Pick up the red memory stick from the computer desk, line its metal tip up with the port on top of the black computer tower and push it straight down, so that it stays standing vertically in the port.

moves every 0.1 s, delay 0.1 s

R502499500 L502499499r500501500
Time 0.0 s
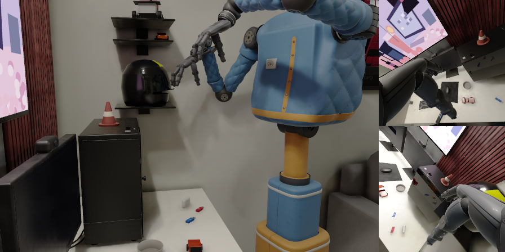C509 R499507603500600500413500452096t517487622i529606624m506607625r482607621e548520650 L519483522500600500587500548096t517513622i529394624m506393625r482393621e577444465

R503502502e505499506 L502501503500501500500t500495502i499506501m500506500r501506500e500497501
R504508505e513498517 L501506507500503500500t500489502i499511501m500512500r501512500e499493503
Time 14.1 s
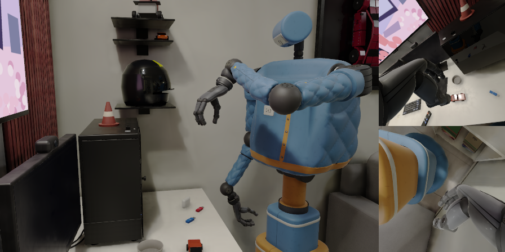C509 R588689628594534505466594499035t517521624i526572625m506572624r485573621e586581639 L518541528501600500591499542043t517483624i526423625m506423625r485423621e572516470

R500519499e499520499 L502519499e499525501
R501519500e499520500 L502518499e498525501
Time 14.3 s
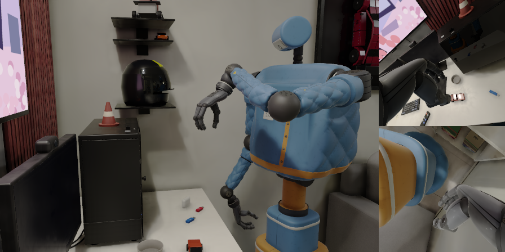C509 R588695628594534505466594499035t517521624i526572625m506572624r485573621e585588639 L518547528501600500591499541043t517483624i526423625m506423625r485423621e572524470

R501519499e499520500 L502519500e498525501
R501517500e501519501 L501518500e498524501
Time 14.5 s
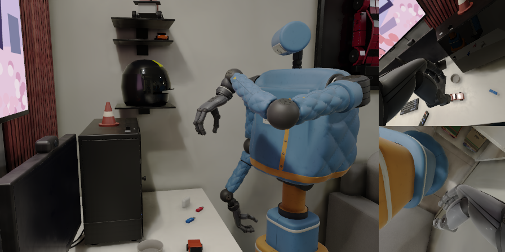C509 R588700628594534505466594499035t517521624i526572625m506572624r485573621e585592639 L518551528501600500591499541043t517483624i526423625m506423625r485423621e571530471

R501518500e500519500 L501518500e498524501
R501519500e499519499 L502518500e498525501
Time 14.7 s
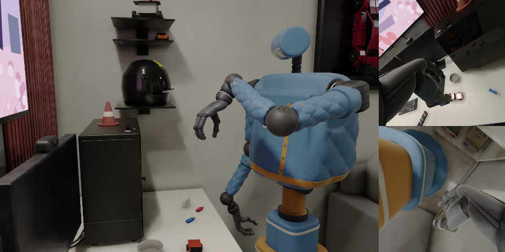C509 R588704628594534505466594499035t517521624i526572625m506572624r485573621e586596639 L518556528501600500591499542043t517483624i526423625m506423625r485423621e571535471

R501518500e499520499 L502518500e497524501
R501517500e500519500 L501517499e497522500
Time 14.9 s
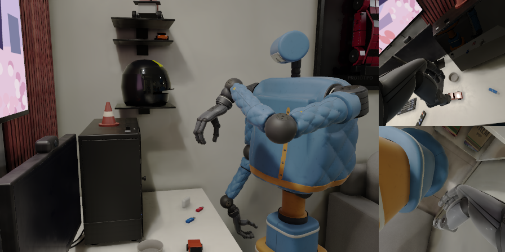C509 R588707628594534505466594499035t517521624i526572625m506572624r485573621e585599639 L518559528501600500591499541043t517483624i526423625m506423625r485423621e570538471

R501517500e499519500 L501517499e497520499
R500518500e499519500 L502518500e497518498
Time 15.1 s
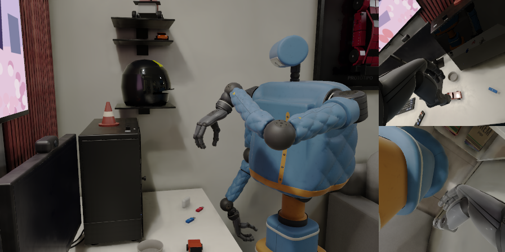C509 R588712628594534505466594499035t517521624i526572625m506572624r485573621e585605639 L518564528501600500591499542043t517483624i526423625m506423625r485423621e570545471

R500519500e499520500 L502518500e497517497
R500518500e499520500 L502518499e496517497
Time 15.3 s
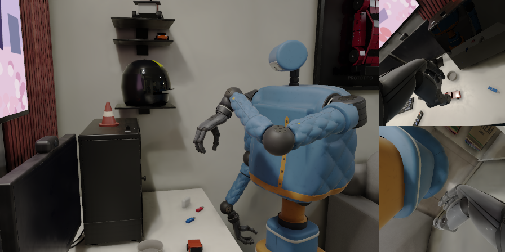C509 R588717628594534505466594499035t517521624i526572625m506572624r485573621e585609639 L518569528501600500591499541043t517483624i526423625m506423625r485423621e569549471

R500516499e501519501 L502516499e496515497
R501513499e504517504 L502512500e495513498
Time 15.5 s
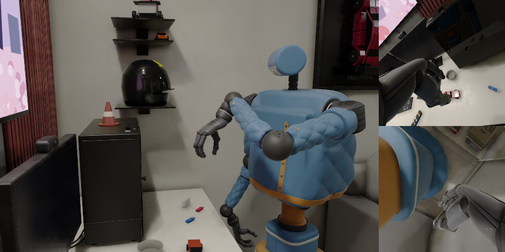C509 R587721628594534505466594499035t517521624i526572625m506572624r485573621e585613639 L518573528501600500591499542043t517483624i526423625m506423625r485423621e568553470

R501508500e503512503 L501507500e496509499
R500503500e501505501 L501502501
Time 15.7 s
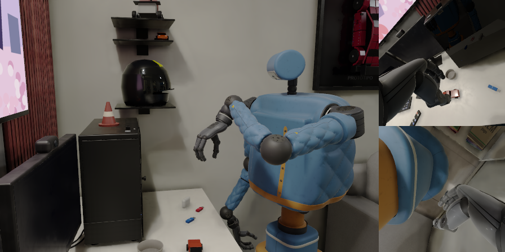C509 R588723627594534505466594499035t517521624i526572625m506572624r485573621e586615640 L518574528501600500591499542043t517483624i526423625m506423625r485423621e567554470

L502500500
hold
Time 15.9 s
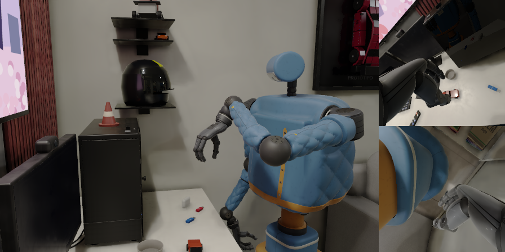C509 R587723628594534505466594499035t517521624i526572625m506572624r485573621e587617640 L518575528501600500591499542043t517483624i526423625m506423625r485423621e567555470

R501500500
hold
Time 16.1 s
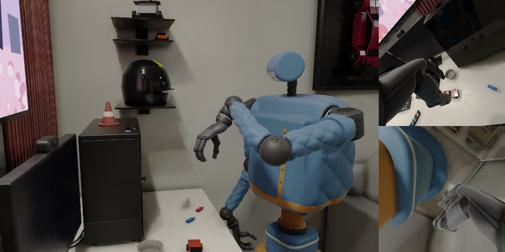C509 R587723628594534505466594499035t517521624i526572625m506572624r485573621e586617640 L519575528501600500591499541043t517483624i526423625m506423625r485423621e567555470

hold
L501502503500501500500e500497499
L501507507500502500500e500493497
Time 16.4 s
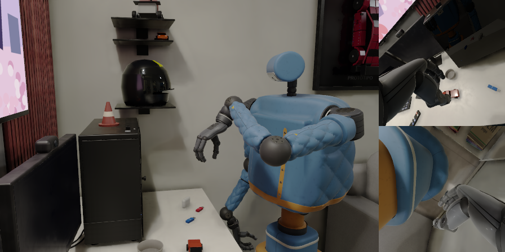C509 R587723628594534505466594499035t517521624i526572625m506572624r485573621e586617640 L518575528501600500591499541043t517483624i526423625m506423625r485423621e567554470

L500514514500505500500e499491498
L499522522500508500500e497489502
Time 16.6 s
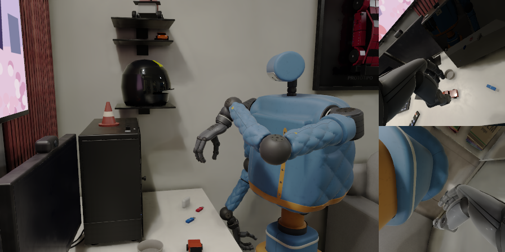C509 R587723628594534505466594499035t517521624i526572625m506572624r485573621e586617640 L518577530501600500592499539043t517483624i526423625m506423625r485423621e566552470

L498528529500511500500e495490507
L497531534501514500500e494501513
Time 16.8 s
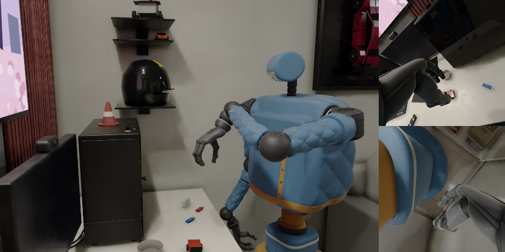C509 R587723628594534505466594499035t517521624i526572625m506572624r485573621e586617640 L518583536501600500595499532043t517483624i526423625m506423625r485423621e565550471

L497531537501516500500e494508516
L497530537500517500500e494508518
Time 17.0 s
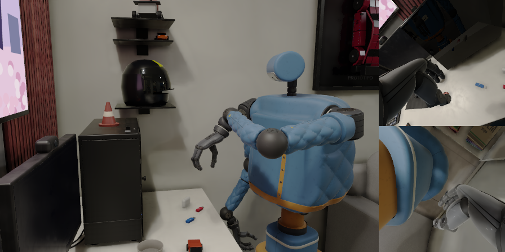C509 R587723628594534505466594499035t517521624i526572625m506572624r485573621e586617640 L517591544502600500598498521043t517483624i526423625m506423625r485423621e564551475

L498529536500518500500e495510518
L498528535501518501500e496514518
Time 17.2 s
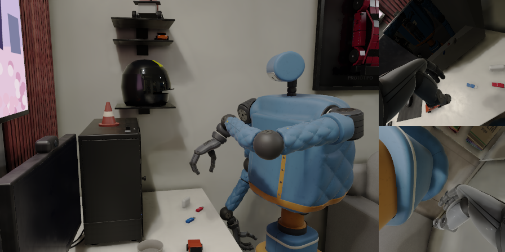C509 R587723628594534505466594499035t517521624i526572625m506572624r485573621e586617640 L516596550502600499599498511043t517483624i526423625m506423625r485423621e563552478

L498528534501518501500e498518518
L497528534501517500500e501527520
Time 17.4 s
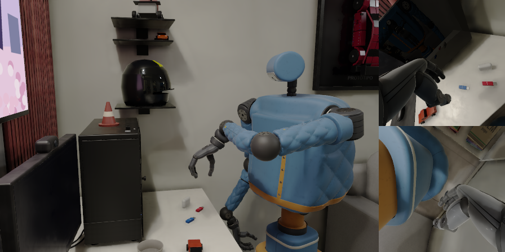C509 R587723628594534505466594499035t517521624i526572625m506572624r485573621e586617640 L515603558502600499600498498043t517483624i526423625m506423625r485423621e562555482

L498530533501517500500e503531522
L498532532501518500500e506533522
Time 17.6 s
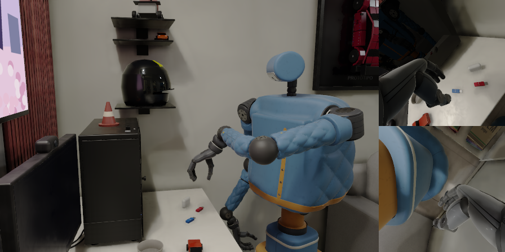C509 R587723628594534505466594499035t517521624i526572625m506572624r485573621e586617640 L514611567502600499598498481043t517483624i526423625m506423625r485423621e562563489

L497535531500518501500e509536524
L498538529500517501500e511535525
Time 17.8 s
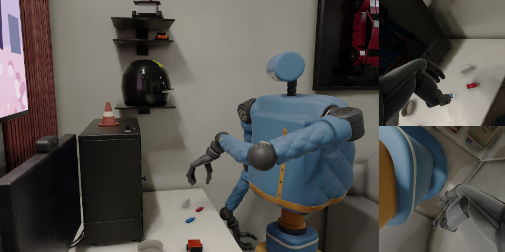C509 R587723628594534505466594499035t517521624i526572625m506572624r485573621e586617640 L513619575502600499595498468043t517483624i526423625m506423625r485423621e564571494

L499540525501515500500e515536525
L499541520501513500500e515531522
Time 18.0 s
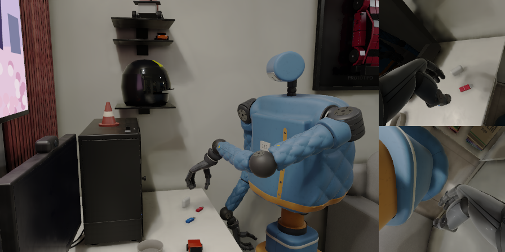C509 R587723628594534505466594499035t517521624i526572625m506572624r485573621e586617640 L513625579502600499591498458043t517483624i526423625m506423625r485423621e565575497

L500538513501510501500e511521517
L500532507500507501500e512519514
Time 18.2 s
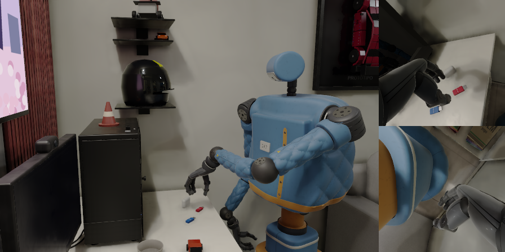C509 R587723628594534505466594499035t517521624i526572625m506572624r485573621e586617640 L512637585502600499585498448043t517483624i526423625m506423625r485423621e569583504

L501523503e512517511
L502516501500501500500
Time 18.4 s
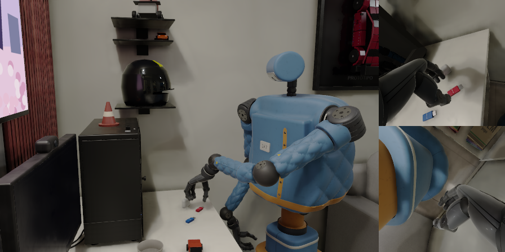C509 R587723628594534505466594499035t517521624i526572625m506572624r485573621e586617640 L512642586502600499583498444043t517483624i526423625m506423625r485423621e571585506

L501508500
hold
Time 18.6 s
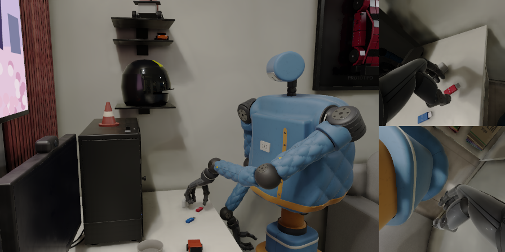C509 R587723628594534505466594499035t517521624i526572625m506572624r485573621e586617640 L512647586502600499582498443043t517483624i526423625m506423625r485423621e573588507

L501499499
hold
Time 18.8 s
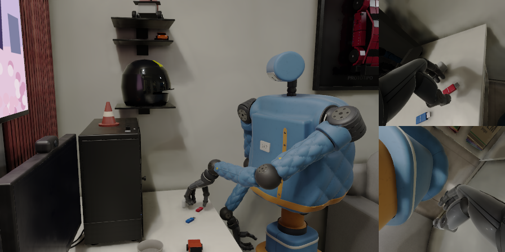C509 R587723628594534505466594499035t517521624i526572625m506572624r485573621e586617640 L512647586502600499582498444043t517483624i526423625m506423625r485423621e573588507

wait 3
L502498499
hold
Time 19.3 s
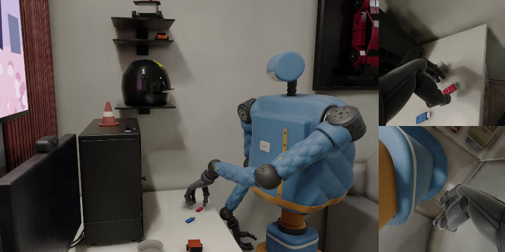C509 R587723628594534505466594499035t517521624i526572625m506572624r485573621e586617640 L512647586502600499583498444043t517483624i526423625m506423625r485423621e573588507

L501498499
hold
hold
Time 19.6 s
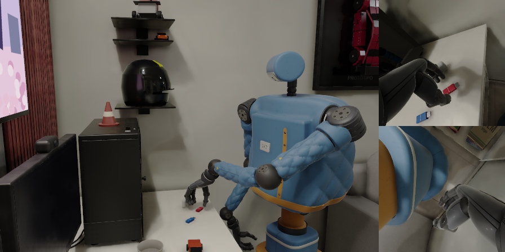C509 R587723628594534505466594499035t517521624i526572625m506572624r485573621e586617640 L512647586502600499583498444043t517483624i526423625m506423625r485423621e573588507

L501501500t500497500i500504500m500503500r500504500
L500505500t500495500i500503500m500501500r500505500
L499509499500499500500t501483497i499510498m500505499
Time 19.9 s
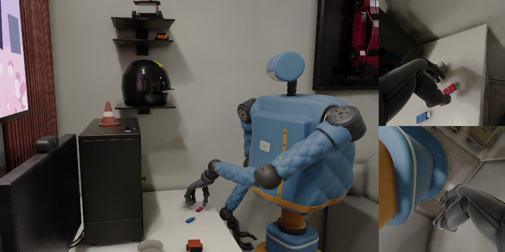C509 R587723628594534505466594499035t517521624i526572625m506572624r485573621e586617640 L512648586502600499583498444041t517482624i526425625m506424625r485424621e573589508

L499511499501498501500t500499500i500502500m500501500
L500511500t500489498i499508499m500505499
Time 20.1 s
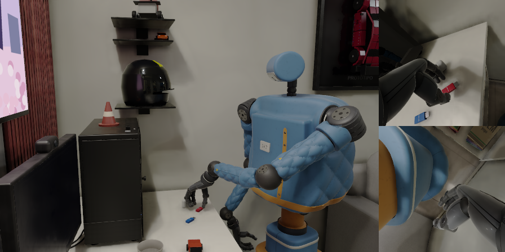C509 R587723628594534505466594499035t517521624i526572625m506572624r485573621e586617640 L511650586502600499583498445029t518473623i526430624m506426624r485427621e574590508

L501510500500500500500t499506501i500497500m500501500e499499504
L501506500i500498500e498496503
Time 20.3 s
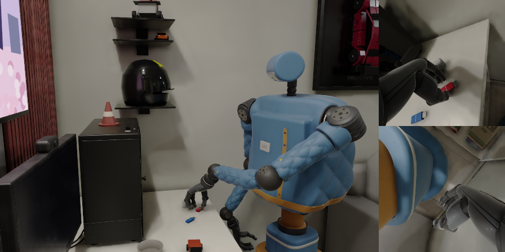C509 R587723628594534505466594499035t517521624i526572625m506572624r485573621e586617640 L511652586501600500584499445029t517474623i526431624m506427624r485427621e574590509

L501504499i500495501e500499502
Lt500505501i500495501m500499501e501501501
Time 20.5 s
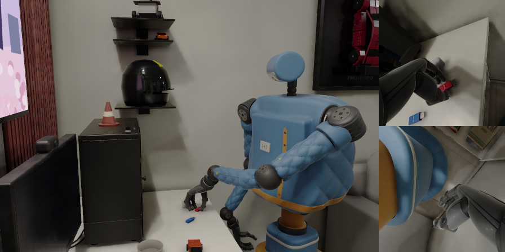C509 R587723628594534505466594499035t517521624i526572625m506572624r485573621e586616640 L511654586501600500583499445028t517475623i525432624m506429624r485427621e574589510

Li501494501
Lt500505501
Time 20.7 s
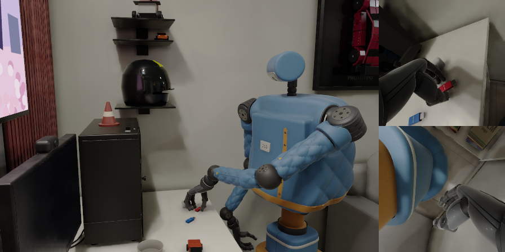C509 R587723628594534505466594499035t517521624i526572625m506572624r485573621e586617640 L511653586501600500583499445030t517476623i526430624m506429624r485427621e573589510

Lt500505501i501494501m500498501
Lt500500501i500498501m500501501r500503500
L502503498t500497501i500502501m500504501r500505500
L502502498t500496500r500505500
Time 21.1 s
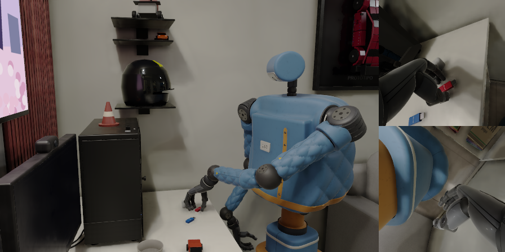C509 R587723628594534505466594499035t517521624i526572625m506572624r485573621e586617640 L511653586501600500583499445030t517476624i526429624m506429624r485429621e573589510

Lt500494500i500504500m500505500r500505500
Lt500494500i499506500m500506500r500505500
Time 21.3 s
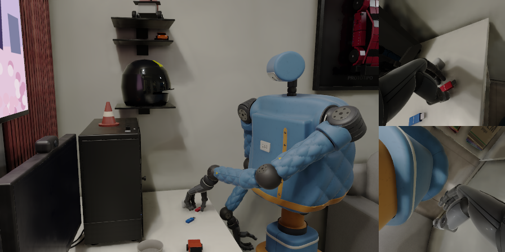C509 R587723628594534505466594499035t517521624i526572625m506572624r485573621e586617640 L511653587501600500583499445028t517475624i526430625m506432625r486432621e573589510

Lt500495500m500506500r500505500
Lt500495500i499506500m500506500r500505500
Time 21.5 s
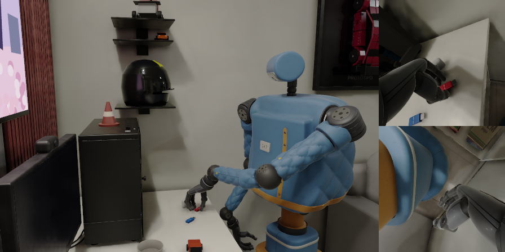C509 R587723628594534505466594499035t517521624i526572625m506572624r485573621e586617640 L511653587501600500583499445021t517471624i525432625m506436625r486435621e573589509

Lt500494499i499508499m500506499r500505500
L503503497t500499499i499508499m500501499r500505500
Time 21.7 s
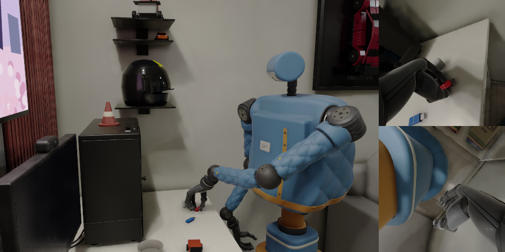C509 R587723628594534505466594499035t517521624i526572625m506572624r485573621e586617640 L511653587501600500583499445017t517469624i525434625m506438625r486438621e573589509

Li499507499r500505500
Lt500493498i500503499m500503499r500504500
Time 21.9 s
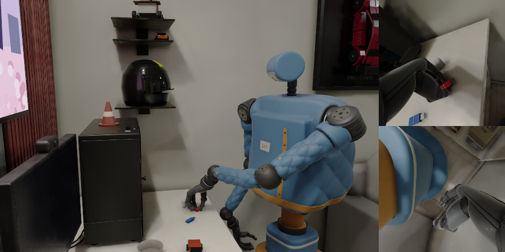C509 R587723628594534505466594499035t517521624i526572625m506572624r485573621e586617640 L511653587501600500583499445015t517470624i525437625m506438625r486441621e573589509

L503500497t501485496i500506498m500505499
L503496497t502478494i499510497m500507498e502503500
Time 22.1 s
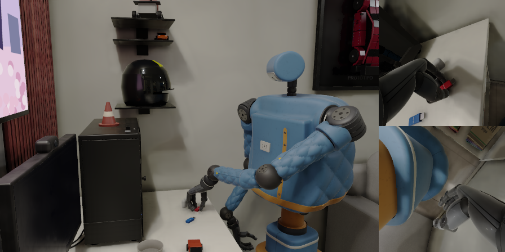C509 R587723628594534505466594499035t517521624i526572625m506572624r485573621e586617640 L511653587501600500583499445015t517469623i525437625m506438625r487444621e574589509

L501489499t502479493i499511496m500508497e503504500
L501484501e501501499
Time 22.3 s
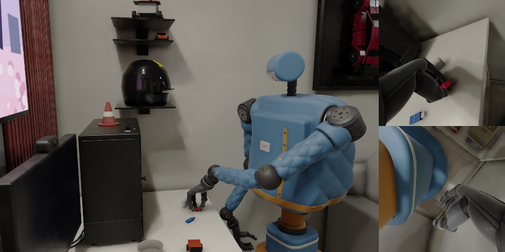C509 R587723628594534505466594499035t517521624i526572625m506572624r485573621e586617640 L511652586502600499584498445013t516467623i525437625m506438625r487444621e574590509

L501486499t503481493i499512496m500509496
L501489499
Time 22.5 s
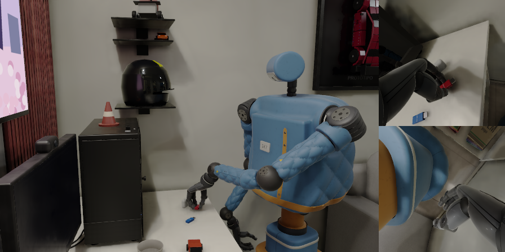C509 R587723628594534505466594499035t517521624i526572625m506572624r485573621e586617640 L511649586502600499583498445012t516467623i525437625m506438625r487444621e574590508

hold
hold
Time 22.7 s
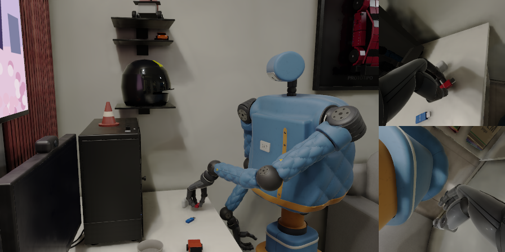C509 R587723628594534505466594499035t517521624i526572625m506572624r485573621e586617640 L511648586502600499583498445012t516467623i525437625m506438625r487444621e574590508

hold
L501492500
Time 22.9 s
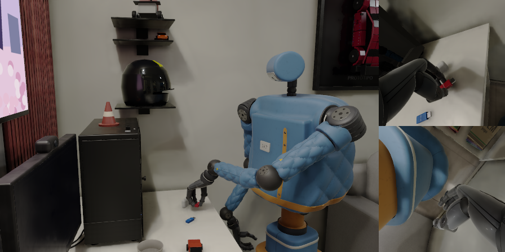C509 R587723628594534505466594499035t517521624i526572625m506572624r485573621e586617640 L511647586502600499583498445012t516467623i525437625m506438625r487444621e574590508

L501483499
L500473498498501503500
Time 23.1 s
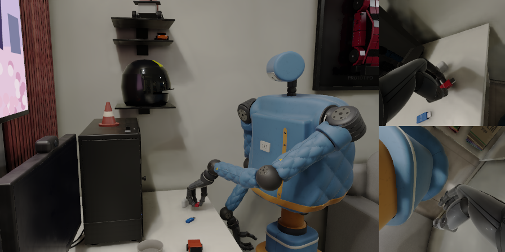C509 R587723628594534505466594499035t517521624i526572625m506572624r485573621e586617640 L511645586502600499583498445012t516467623i525437625m506438625r487445621e573589507

L499465497496502505500
L497456496495503508500
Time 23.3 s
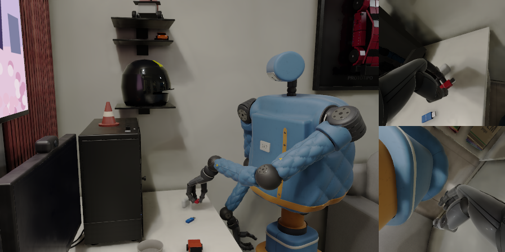C509 R587723628594534505466594499035t517521624i526572625m506572624r485573621e586617640 L511639585499600497583500444012t516467623i525437625m506438625r487445621e571586506

L495451494493505511500e486478490
L493450492492506512500e485474490
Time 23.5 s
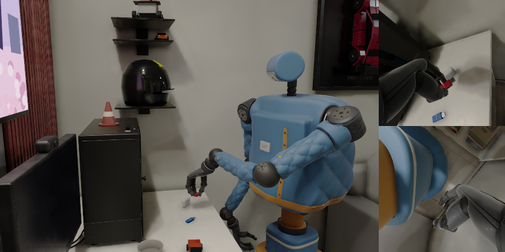C509 R587723628594534505466594499035t517521624i526572625m506572624r485573621e586617640 L510631585494600494582502443012t516467623i525437625m506438625r487445621e570585504

L491451490491506512500e486474491
L490453488490506513500e488474491
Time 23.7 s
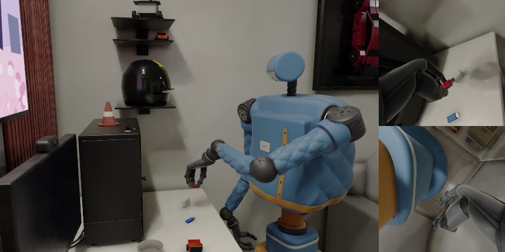C509 R587723628594534505466594499035t517521624i526572625m506572624r485573621e586617640 L507618582482597487578507438012t516467623i525437625m506438625r487445621e565576501

L489455487490507514500e490474490
L488457487491507514500e489467487
